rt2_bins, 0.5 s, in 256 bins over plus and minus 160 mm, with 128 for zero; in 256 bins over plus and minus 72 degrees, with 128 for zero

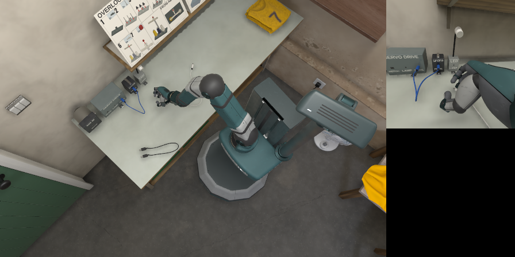R 272 -490 94, 57 -21 -80, -32 -95 2, 15, tips 17 26 106, 17 68 107, 6 44 74. Base. Camera 471 176 1583, -17 -26 -95, -80 60 -2

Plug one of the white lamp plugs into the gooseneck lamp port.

0 61 113 92 125 114 103 214 128 128 128 128 128 128 128 128 128 128 128 128
